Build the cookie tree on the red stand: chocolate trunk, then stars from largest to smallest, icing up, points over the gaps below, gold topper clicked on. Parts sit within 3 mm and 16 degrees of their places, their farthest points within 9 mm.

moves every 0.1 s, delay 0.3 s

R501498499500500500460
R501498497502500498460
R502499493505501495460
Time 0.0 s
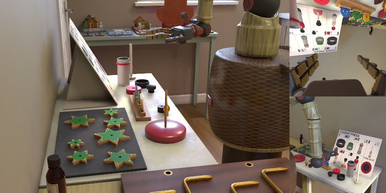C520 R510566616416507446554502416132e576460634

R503498488509501491500
R503498484512501487500
R503498483514500485460
R502498483515498486460
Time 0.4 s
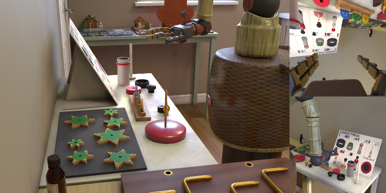C520 R510566614416516448553504415131e577454629

R502498483515497486460
R503498484515496486460
R504498484515495487460
R503498483515494488460
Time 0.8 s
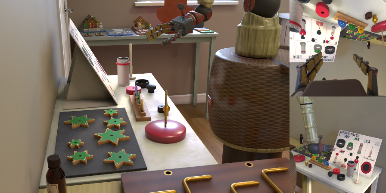C520 R511566607423543453556509417100e580438611

R503498482515493488466
R503498481515492488500
R503498481515492489500
R504498481514491489500
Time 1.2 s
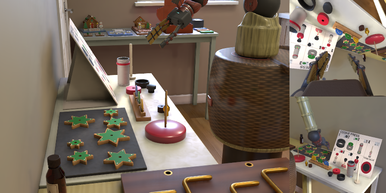C520 R512566600436565459564515425063e583428593

R504497482514490490500
R503497482514489490500
R503497482514488491500
R503497482514488491500
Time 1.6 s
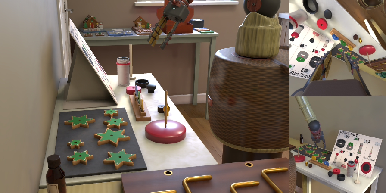C520 R513566593453582467576519437047e587421579

R503498481513488491500
R503498481513487492500
R503498482513487492500e500497489
R504497482513487493500e501498489
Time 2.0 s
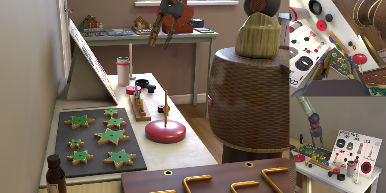C520 R513566585469593479587518455047e589417571

R504496481513487493500e500499490
R504497480513486493500e496499491
R503498481513486493500e493500491
R502497481513487494500e492501491
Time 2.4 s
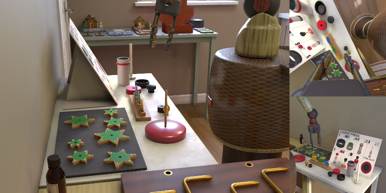C520 R514565577483598493596515476047e590416566

R503497481513487495500e492501490
R503497480514487495500
R503497481514488495500
R503497481513489496500
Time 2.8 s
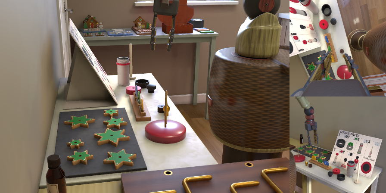C520 R515564569492599510600509497047e588416562

R503498485511492497500
R502498490508494498500
R501498495504497499500
hold
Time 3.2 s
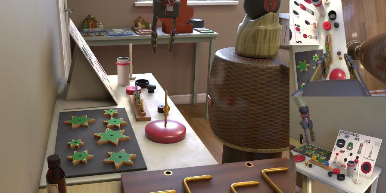C520 R516564561495596528599502514047e584417557

hold
hold
hold
hold
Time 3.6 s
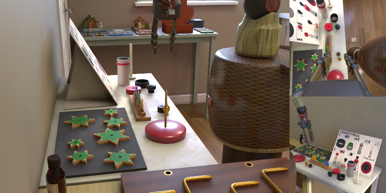C520 R515564559495595532599500516047e583418556

hold
R502498502
hold
R502497502
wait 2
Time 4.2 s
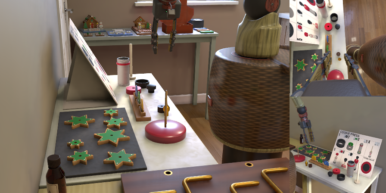C520 R516564559495595532599500516047e583417556

R501500501
R501503501e495504499
R501508501e496509499
R501514502e496515499
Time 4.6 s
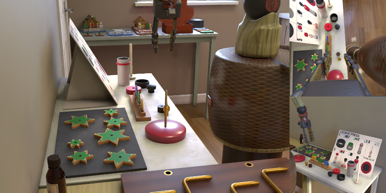C520 R516563559495595532599500516047e583417556

R502519502e494519498
R502520502e494519498
R501518501e495518498
R501516501500500500500e497518499
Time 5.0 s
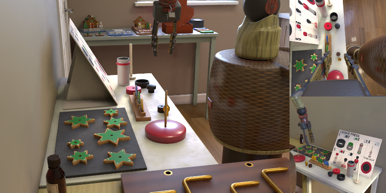C520 R516568559495595532599500516047e582423556

R501515501e498518499
R502516501e498518499
R501516501e497518499
R501515501e498518499
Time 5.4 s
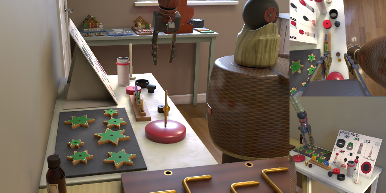C520 R516576559495595532599500516047e581430556

R501515501e498518499
R501515501e499517500
R501516502e497518499
R501515502e498518500
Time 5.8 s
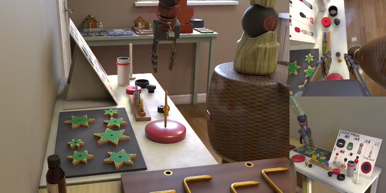C520 R516583559495595532599500516047e582437556

R501515501e498518499
R501516501e498518499
R501516501e497518499
R501516501e497518499
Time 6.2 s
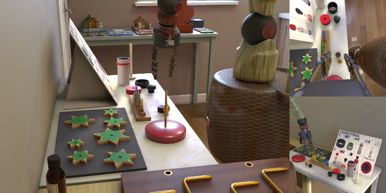C520 R516590559495595532599500516047e582444556

R501516501e497518499
R501516501e497518499
R501515501e498517499
R501515501e498517500
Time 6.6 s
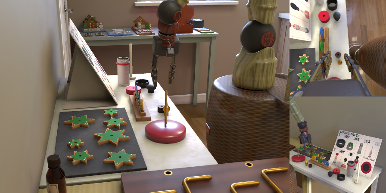C520 R516598559495595532599500516047e581451556

R501515501e498517500
R501513501e499517500
R501509501e503515501
Re503510501
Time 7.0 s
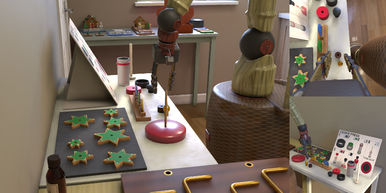C520 R516605559495595532599500516047e581458556

hold
hold
hold
hold
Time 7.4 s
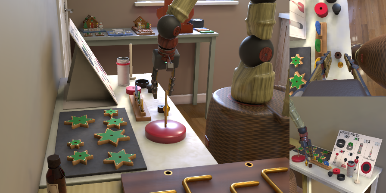C520 R516608559495595532599500516047e583462556

R501501502500496500500
R502503502500493500500
R502507502500490500500
R502511502500488500500
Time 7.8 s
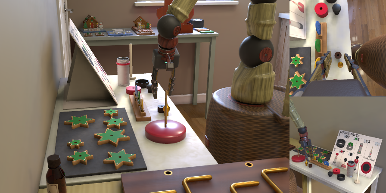C520 R516608559495595532599500517047e583462556

R502513502500490500500
R501512501500494500500
R501509501
R501508502
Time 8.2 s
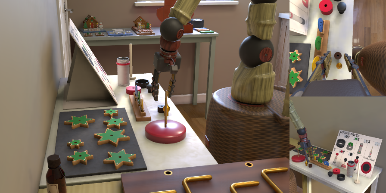C520 R516612560490595531595499531047e582463556

R501513502
R501518501
R501517501
R500510501
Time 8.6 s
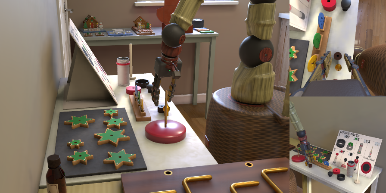C520 R516617560490595531594499534047e578465555

R502504501
hold
hold
hold
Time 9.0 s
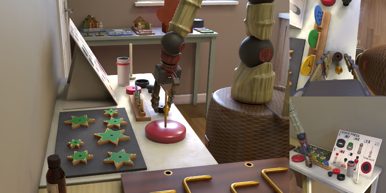C520 R516623560490595531594499534047e573467553

R500499501499500500481
hold
R501498502
hold
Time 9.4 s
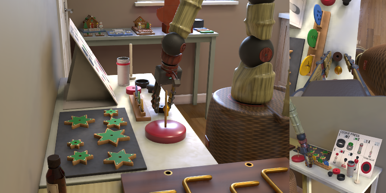C520 R516623560489595531594499534047e573467553

hold
hold
hold
hold
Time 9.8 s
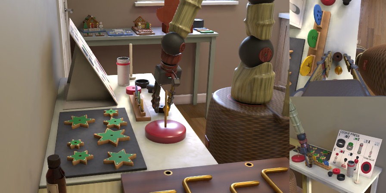C520 R516623560489595530594500534037e573467553

hold
hold
R501487501
R500474500500499500500
R495460494500495501500
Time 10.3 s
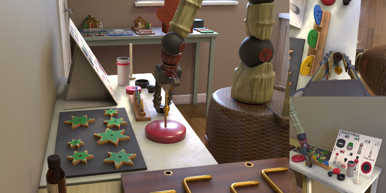C520 R516623560490595530594500534031e573467553

R491454489500490500500
R487456483500486499500
R485464479500483499500
R484472477500481500500
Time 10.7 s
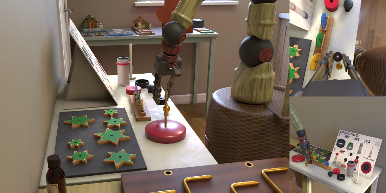C520 R514609558486595529591500541031e586462557

R486477477500480500500
R490480478500481500500
R493482479500481500500
R495483479499481500500
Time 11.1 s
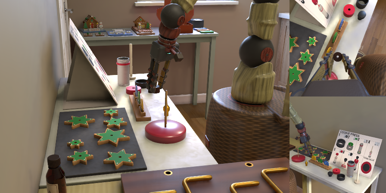C520 R508597548480595525577499563031e593460558

R496485479499481500500
R498486479500481500500
R500487478500481500500
R502488478499481500500
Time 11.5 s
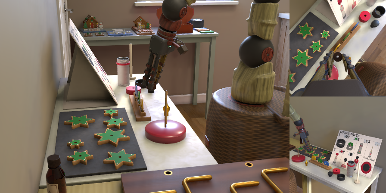C520 R505590539474595519557499582031e597459559

R505489479499481500500
R507489480499480500500
R509489479500481499500
R510490479500481499500
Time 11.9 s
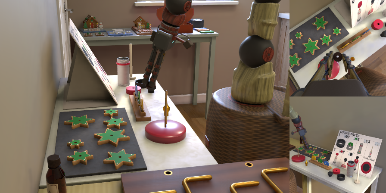C520 R505586529470595511533499595031e601459560

R512491478499481500500
R515492479499481500500
R517493480499481500500
R518495482500482499500
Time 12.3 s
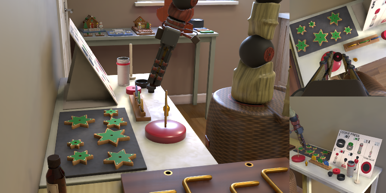C520 R509582520468595503505499600031e605458563

R516496484500485499500
R512497489499490499500
R508499494499494499500
R504500498499497500500
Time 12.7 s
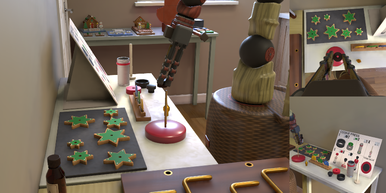C520 R516580512469595495480498598031e609458565

hold
hold
hold
hold
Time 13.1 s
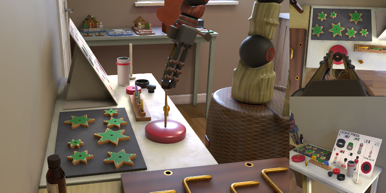C520 R517581510469595492475500597031e610458566

R501501502
R501505502
R501507502
R501507501
R501510501
R501515501
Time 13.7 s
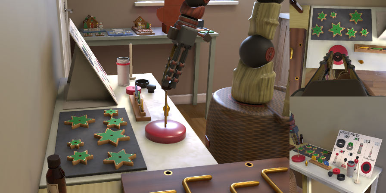C520 R517582510469595492475500597031e609458565

R501523501
R501529501
R502534501
R501534501
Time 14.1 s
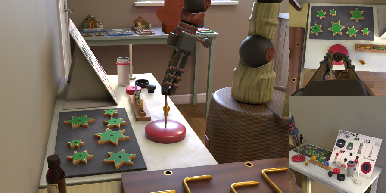C520 R517588510469595492475500597031e605459562

R502534502
R502532502
R502528502
R501523501
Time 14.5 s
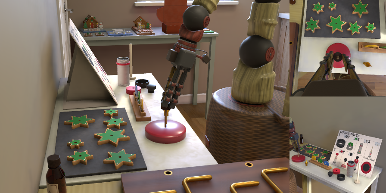C520 R517603510469595493475499597031e595460555

R501516501
R502510501
R502504502
hold
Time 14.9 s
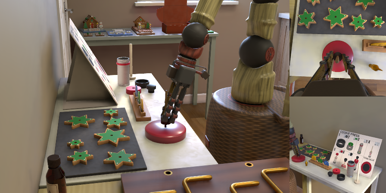C520 R517614510469595492475499597031e587464550

hold
R501499501
R501499501500500500512
hold
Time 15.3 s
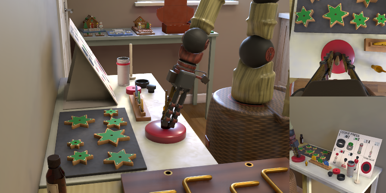C520 R517616510469595492475500597031e586464549

hold
hold
hold
hold
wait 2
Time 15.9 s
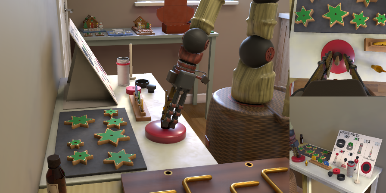C520 R517617510469595492475500597044e586464549

R501489501500500500540
R498480500500499500540
R484476496499495501540
R469480493497490502540
R458487489496488503540
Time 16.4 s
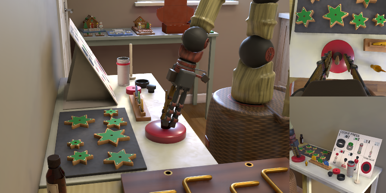C520 R517613510469595492474500597044e589463551

R455494489496487503540
R456498489496486503540e471510493
R458500490496486504535
R459504489496486504500
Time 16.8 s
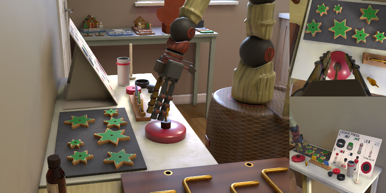C520 R502608506469593483460503591060e581462549

R456506488496486504500
R456510489496487504500
R462514490496488503500
R474516493497491503500
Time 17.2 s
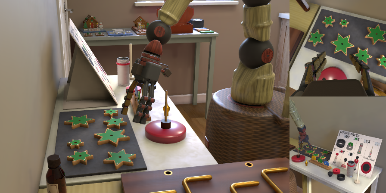C520 R483609501469591472442506581095e568469547

R488514497
R499509500
R503503501
hold
